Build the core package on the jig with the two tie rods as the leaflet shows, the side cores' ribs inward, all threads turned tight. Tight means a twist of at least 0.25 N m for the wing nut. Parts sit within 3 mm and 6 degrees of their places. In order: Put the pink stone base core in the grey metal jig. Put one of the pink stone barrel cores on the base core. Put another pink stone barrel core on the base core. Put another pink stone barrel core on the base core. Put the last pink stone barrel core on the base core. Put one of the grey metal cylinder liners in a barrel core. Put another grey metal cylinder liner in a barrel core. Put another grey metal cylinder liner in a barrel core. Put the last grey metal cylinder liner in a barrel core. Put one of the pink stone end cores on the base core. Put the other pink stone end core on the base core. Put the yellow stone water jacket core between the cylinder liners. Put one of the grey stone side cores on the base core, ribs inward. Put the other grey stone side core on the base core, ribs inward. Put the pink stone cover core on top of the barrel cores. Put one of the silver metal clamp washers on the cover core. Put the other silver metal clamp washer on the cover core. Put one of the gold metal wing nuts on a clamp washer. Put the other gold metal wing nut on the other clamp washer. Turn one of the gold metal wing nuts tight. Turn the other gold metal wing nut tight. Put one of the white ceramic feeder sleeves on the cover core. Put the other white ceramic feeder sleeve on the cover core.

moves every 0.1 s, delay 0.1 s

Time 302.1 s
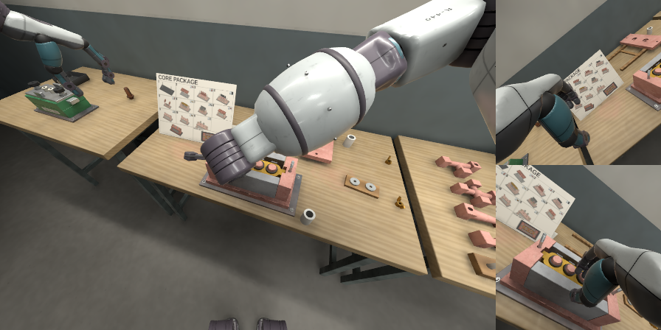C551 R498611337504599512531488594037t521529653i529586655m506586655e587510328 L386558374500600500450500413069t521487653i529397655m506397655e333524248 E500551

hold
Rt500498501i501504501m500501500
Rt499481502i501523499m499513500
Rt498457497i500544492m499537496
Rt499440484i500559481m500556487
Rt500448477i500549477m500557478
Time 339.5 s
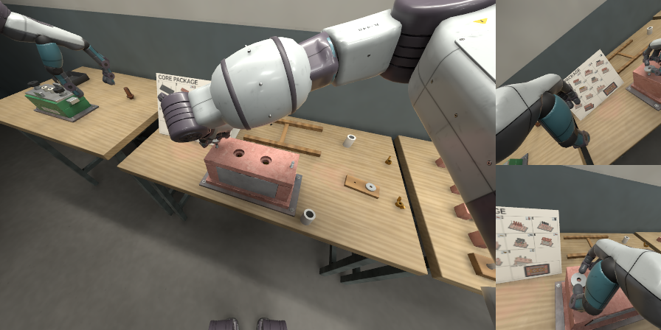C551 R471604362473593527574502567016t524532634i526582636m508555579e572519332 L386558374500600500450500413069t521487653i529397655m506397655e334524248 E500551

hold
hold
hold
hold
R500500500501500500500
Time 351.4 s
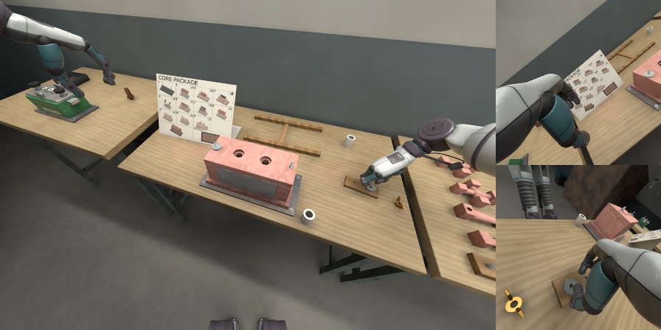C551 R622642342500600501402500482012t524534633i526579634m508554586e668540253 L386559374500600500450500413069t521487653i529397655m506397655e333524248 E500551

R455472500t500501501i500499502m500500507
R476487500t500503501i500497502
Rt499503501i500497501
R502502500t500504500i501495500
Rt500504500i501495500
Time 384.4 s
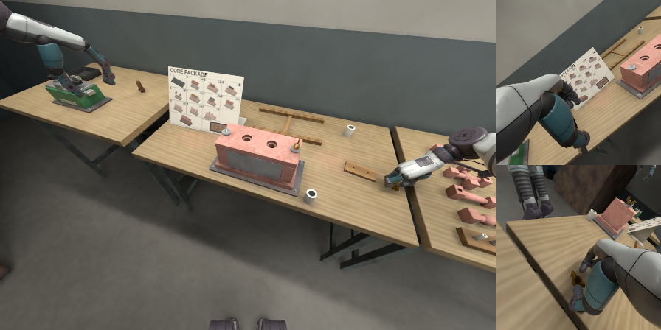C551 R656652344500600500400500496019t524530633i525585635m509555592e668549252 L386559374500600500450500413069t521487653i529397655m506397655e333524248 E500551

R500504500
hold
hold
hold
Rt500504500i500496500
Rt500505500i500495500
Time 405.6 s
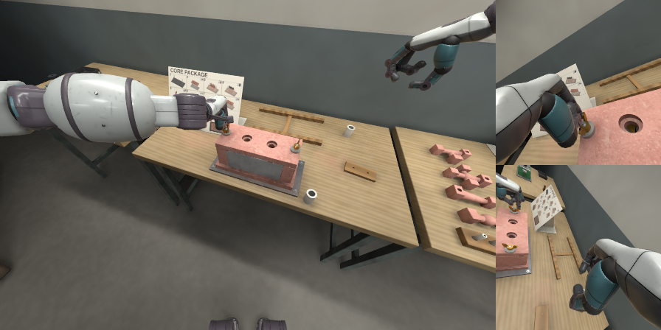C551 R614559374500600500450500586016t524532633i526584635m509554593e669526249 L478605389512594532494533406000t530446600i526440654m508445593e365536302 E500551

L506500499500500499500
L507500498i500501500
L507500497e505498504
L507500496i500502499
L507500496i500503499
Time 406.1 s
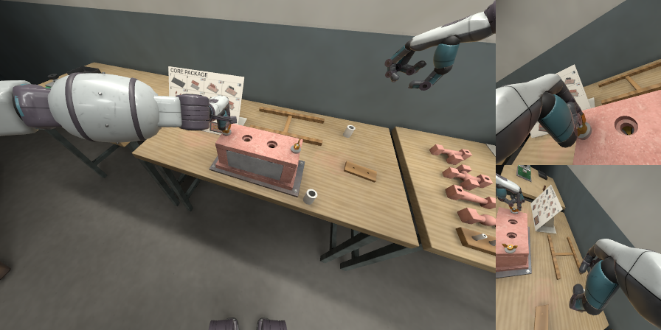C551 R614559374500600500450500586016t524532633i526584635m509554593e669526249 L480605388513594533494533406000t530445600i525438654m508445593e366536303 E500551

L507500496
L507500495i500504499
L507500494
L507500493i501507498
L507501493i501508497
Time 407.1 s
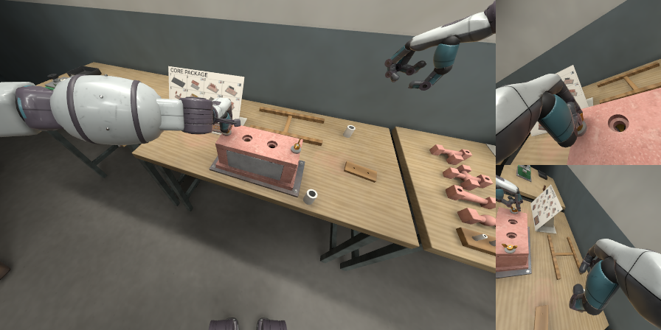C551 R614559374500600500450500586016t524532633i526584635m509554593e669526249 L482604385513594533495534406000t530445600i524431656m508445593e367537303 E500551

L506501488i503520493
L505501487i504522493
L505500487i504524492e501498500
L504500487i505528491e501495500
L501499499500500500500i505530490e500502500
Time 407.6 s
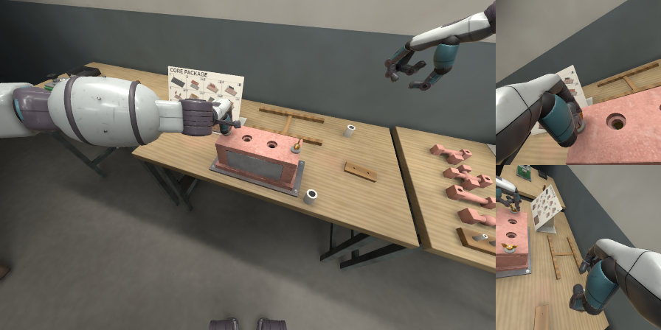C551 R614559374500600500450500586016t524532633i526584635m509554593e669526248 L482604383513594533495534406000t530445600i524426657m508445593e367537303 E500551

Li504532489
Li499526490
Li501526489
Li503525489
Li503526489
L502498491i504527488
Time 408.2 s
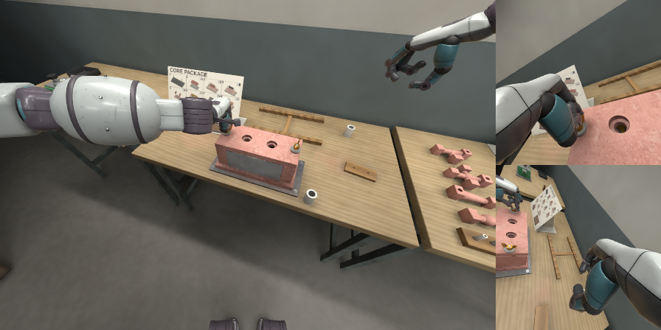C551 R614559374500600500450500586016t524532633i526584635m509554593e669526248 L482604385512593533496534406000t530445600i526436655m508445593e367537303 E500551

L502495491i506527488
L502490491i506528487
L502482491i507529487
L508474488500502500500
L525474481500504500500i506526487e510485508
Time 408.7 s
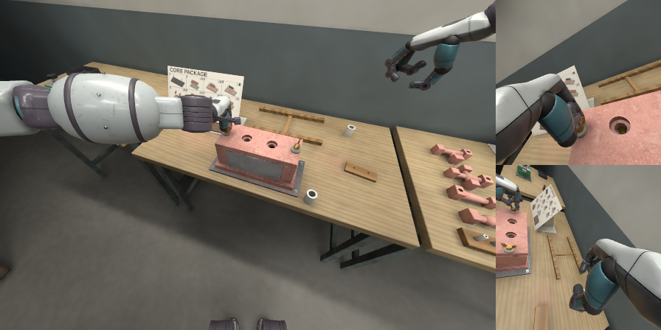C551 R614559373500600500450500586016t524532633i526584635m509554593e669525248 L482602385512593533496534406000t530445600i526440654m508445593e367536302 E500551

L541481481500506500500i500501500e520487517
L555490480500508500500t500498499i499493503e529492524
L561497478499509501500t500498499i498490504e536496528
L563496476499509500500t500498499i500497501e542496529
L562495473500509500500i500498501e542496527
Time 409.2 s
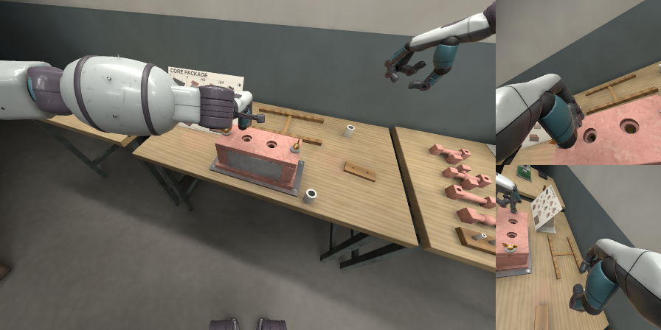C551 R614559374500600500450500586016t524532633i526584635m509554593e668526249 L504594374516594531485534407000t530447600i526442653m508445593e378531312 E500551

L562495473500509500500i500499500e545497526
L558495475500509500500e543498522
L549500480499508500500e539501518
L535502487500506500500i499499500e528502512
L517509493e513507506
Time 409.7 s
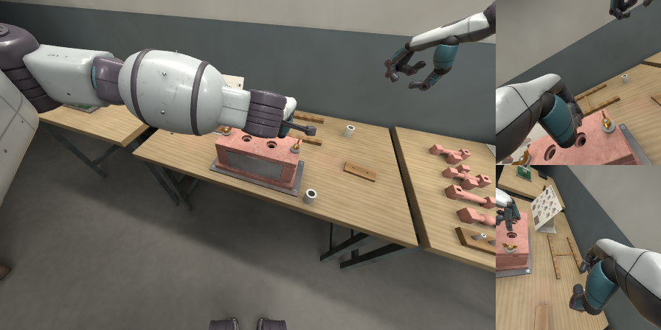C551 R614559374500600500450500586016t524532633i526584635m509554593e668526249 L535591362520594528470533410000t529446600i526441653m508445593e401530326 E500551

L504506499e503505501
L499507499
hold
hold
hold
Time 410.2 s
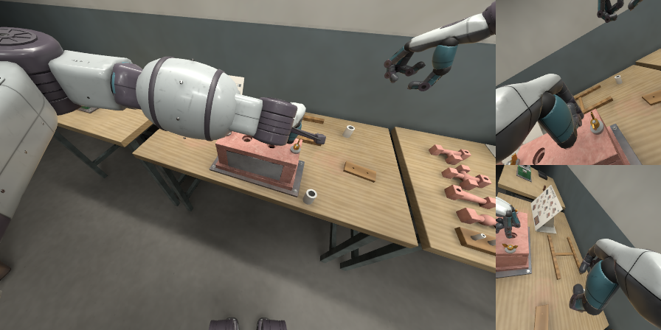C551 R614559374500600500450500586016t524532633i526584635m509554593e669526249 L540595360521594528468533411000t529446600i526441653m508445593e405532327 E500551

hold
L498503502
L497508505499499500500
L497516506
L499520504500499500500e500513501
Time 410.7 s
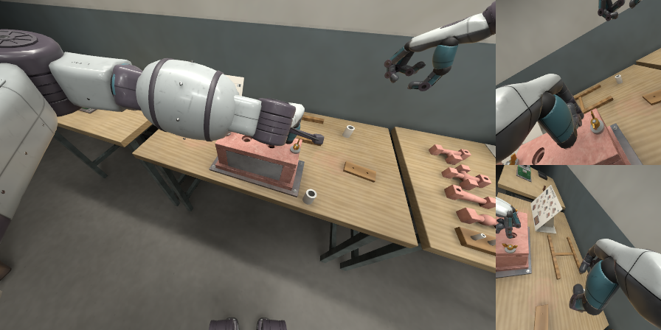C551 R614559374500600500450500586016t524532633i526584635m509554593e669526249 L539596361521594527469533411000t529446600i526441653m508445593e405534327 E500551

L499518502e501510501
L502511502e503505502
L511504507e510504504
L520501511e520502507
L526500504e525502508
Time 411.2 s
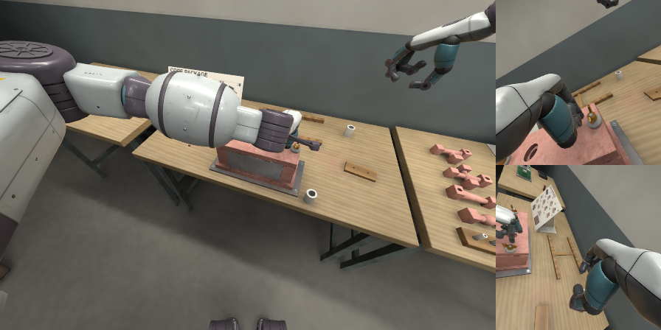C551 R614559374500600500450500586016t524532633i526584635m509554593e669526249 L540603363521594527469533411000t529447600i526441653m508445593e407538328 E500551

L526502491e526503508
L518500480i500498501e518503505
L506500472e508503502
L492500473e495501499
L480501480i500502499e483501495
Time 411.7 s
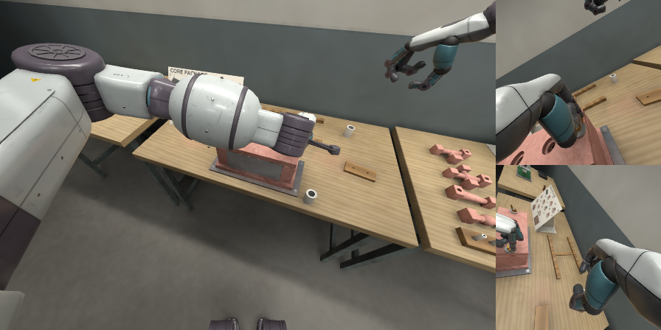C551 R614559374500600500450500586016t524532633i526584635m509554593e668526249 L550603358520594527470533411000t530446600i526438654m508445593e416539331 E500551

L473500494i500503499e474499492
L473499507e472496491
L481501520e480497493
L492501528e492496497
L508500527
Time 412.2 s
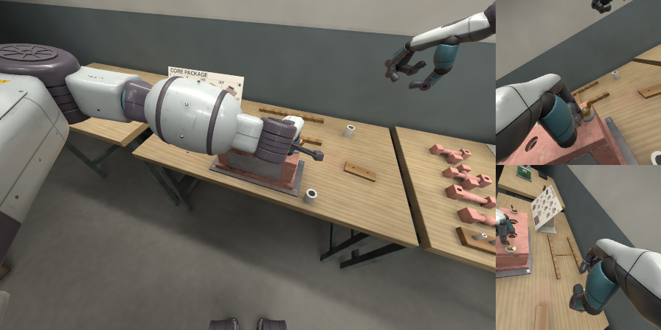C551 R614559374500600500450500586016t524532633i526584635m509554593e669526249 L539603357521594528469533411000t530446600i526441653m508445593e406538328 E500551

L519501520
L527500507e525502508
L527500493i500498500e527502508
L519500481e520502506
L508501473i500499500e510503503
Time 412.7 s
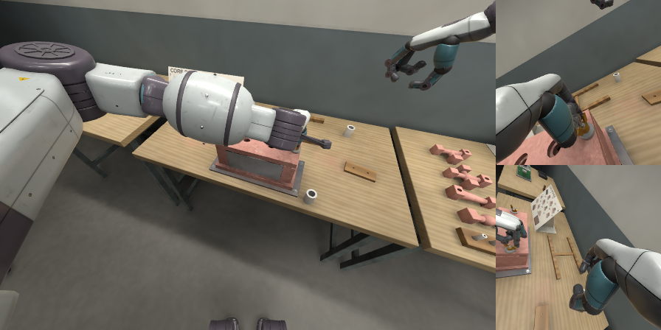C551 R614559374500600500450500586016t524532633i526584635m509554593e669526249 L548603363520594527469532411000t529446600i526440654m508445593e414538330 E500551

L494500473i499499500e496502499
L481500479e484501495
L473501492e475500492
L473501505e473497491
L480501519i499498501e479496493
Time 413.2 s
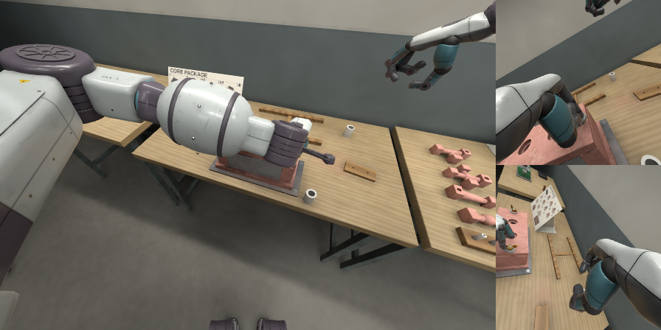C551 R614559374500600500450500586016t524532633i526584635m509554593e668526249 L544604353521594528469533411000t529446600i526440654m508445593e411539329 E500551

L491501527e488498496
L506501528i499498500e505498502
L518500522e517499506
L526501508i500499500e525503508
L528498495i499498501e527502508
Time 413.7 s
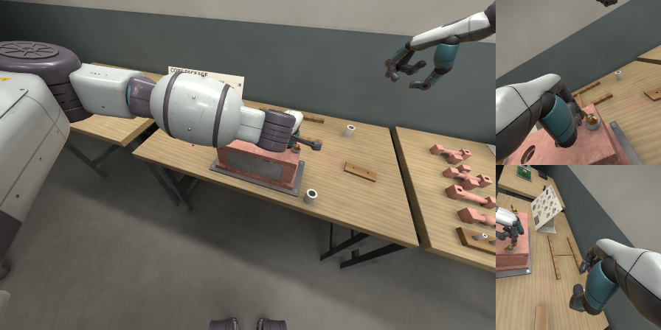C551 R614559374500600500450500586016t524532633i526584635m509554593e669526249 L542604364520594527469532410000t530446600i526442653m508445593e409538329 E500551

L521500481i499498501e521504506
L510501473e511502504
L495500473i501504499e497500500
L482500479e484501496
L474499491i501505498e475500492
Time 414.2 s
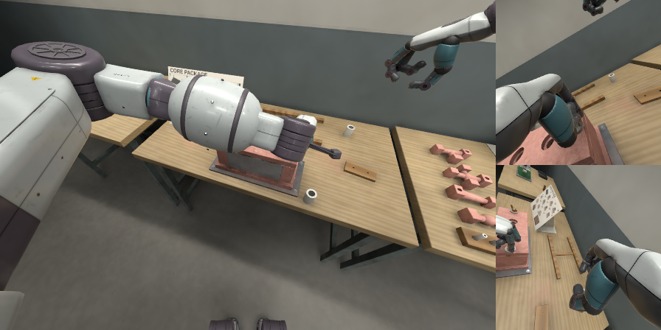C551 R614559374500600500450500586016t524532633i526584635m509554593e668526249 L549604356521594527469533411000t530446600i525436655m508445593e416538331 E500551

L473501504i500504499e472498491
L479501518e478498492
L489501526e488497496
L505500528e502498501
L517501523e516498506
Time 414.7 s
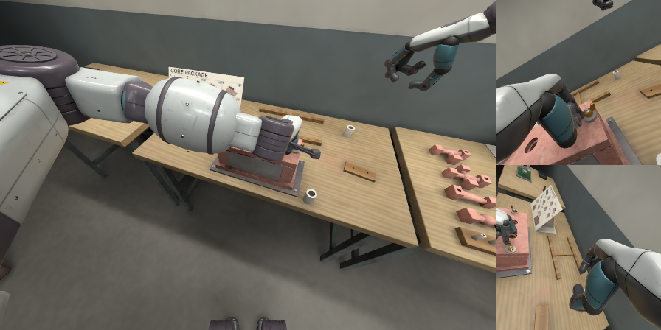C551 R614559374500600500450500586016t524532633i526584635m509554593e669526249 L539604359521594528469533411000t529446600i526442653m508445593e406538328 E500551

L526500510i499498501e525501508
L528501495e527502509
L521499483e521503506
L510501474e512505503
L496499472e498503499
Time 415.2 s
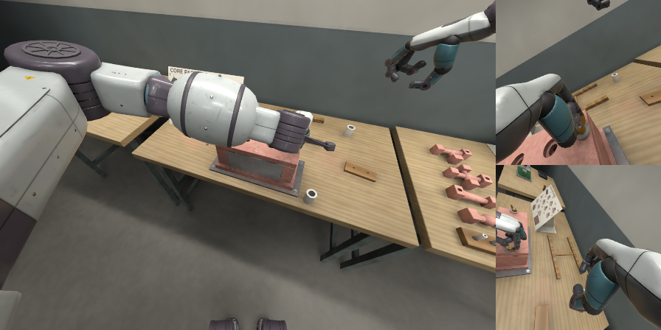C551 R614559374500600500450500586016t524532633i526584635m509554593e668526249 L549604362520594527469532410000t530446600i525438654m508445593e416538331 E500551

L483501477i500502499e486502496
L475500490i500502499e476499493
L473500503i500501500e473496492
L478500517i499499501e477496492
L487501526i499499500e486497495
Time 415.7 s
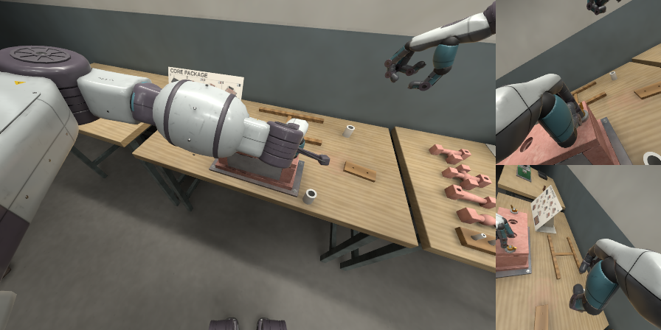C551 R614559374500600500450500586016t524532633i526584635m509554593e668526249 L542604354521594528469533411000t530446600i526439654m508445593e409539329 E500551

L500500526i500503499e497498499
L508501521e507499503
L508500512e507499503
Le503500501
L501499501
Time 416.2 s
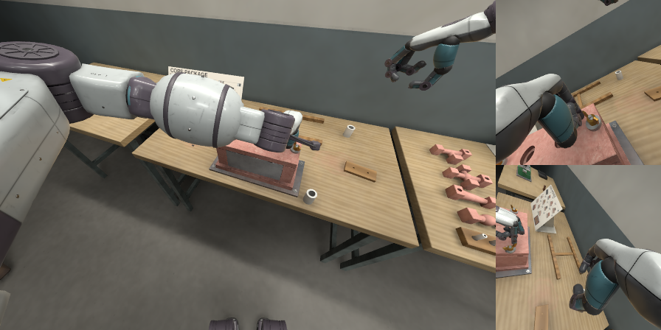C551 R614559374500600500450500586016t524532633i526584635m509554593e668526249 L541605364520594527469532410000t529446600i526442653m508445593e407537328 E500551

L500499500i500499500
hold
L503501500
L505501501i500499501
L506501501500500499500i499498501
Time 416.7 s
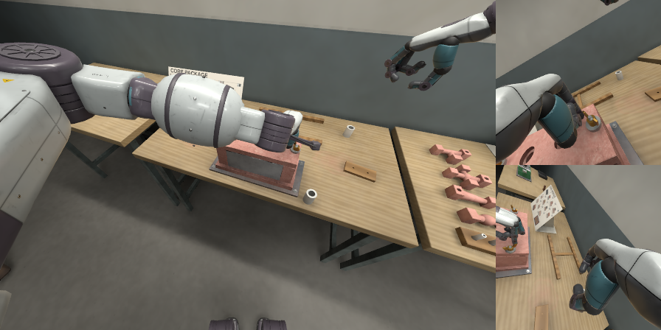C551 R614559374500600500450500586016t524532633i526584635m509554593e669526249 L541605365521594527470533411000t529447600i526441653m508445593e408538328 E500551

L506501501
L505501501i500501500
L505500502i500501500
L506500501i500499500
L506500500
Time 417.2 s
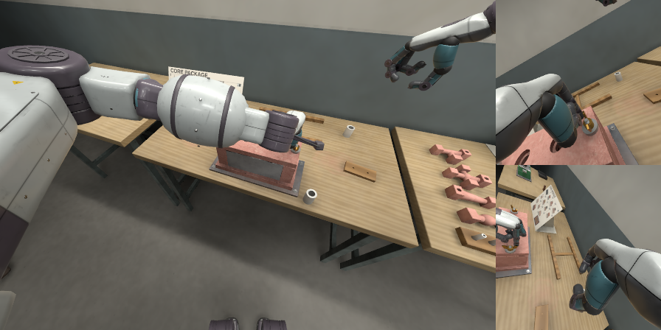C551 R614559374500600500450500586016t524532633i526584635m509554593e669526249 L544605365521594527470533411000t530446600i526441653m508445593e410539329 E500551

L506500500i500499500
L506500499i499497501e507497502
L506500498i499495502
L506499498
L506500497
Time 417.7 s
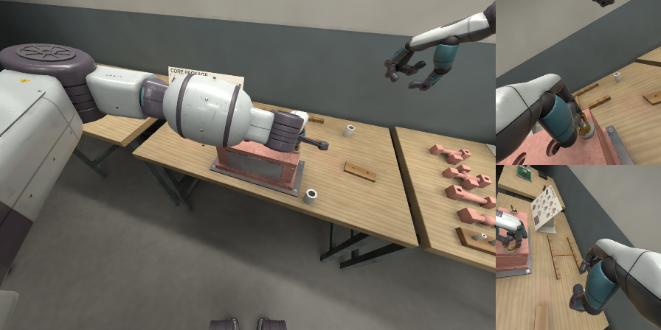C551 R614559374500600500450500586016t524532633i526584635m509554593e669526249 L546605365521594528470533411000t530446600i525438654m508445593e413539330 E500551

L506500497i500502499
L506500496i500503499
L506500496
L505500495i500501500
L505500494i500502499
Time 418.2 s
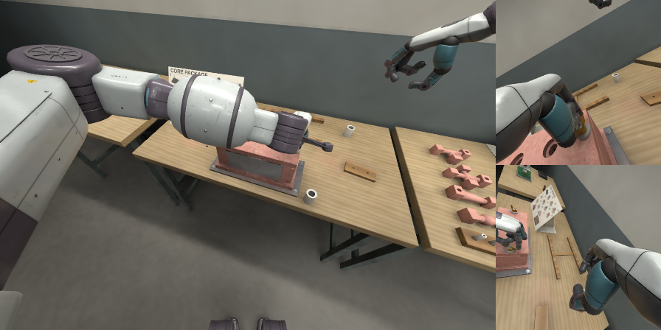C551 R614559374500600500450500586016t524532633i526584635m509554593e669526249 L549605364521594528470533411000t530446600i525436655m508445593e415539331 E500551

L505499493i501504499
L506500493i501508497
L506500493i502511496
L505499492
L505499491i502514495
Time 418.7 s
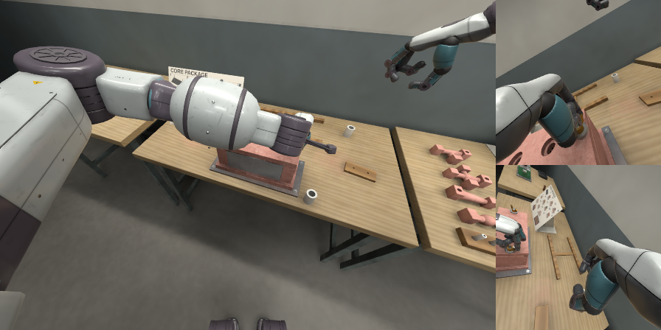C551 R614559374500600500450500586016t524532633i526584635m509554593e669526249 L550605362521594528470533410000t530446600i525435655m508445593e416540331 E500551

L505499490i502511496
L504499489i502512496e505498501
L504499488i502514495e504497501
L504499488i503519493
L503499488500501500500i504521493
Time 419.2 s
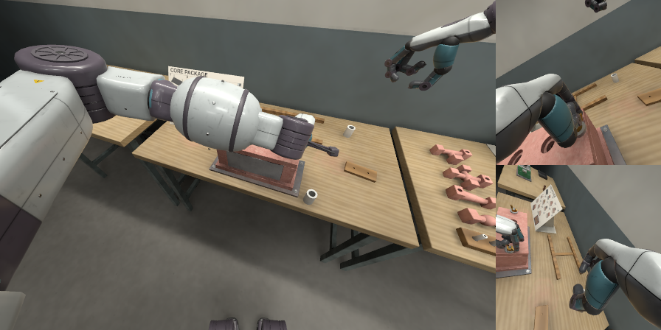C551 R614559374500600500450500586016t524532633i526584635m509554593e669526248 L550605360521594528471533410000t530446600i524431656m508445593e417539331 E500551

L503499487i504523492
L502499486
L501500486i504525491
L501499498500500500500i505527490
Li505529489
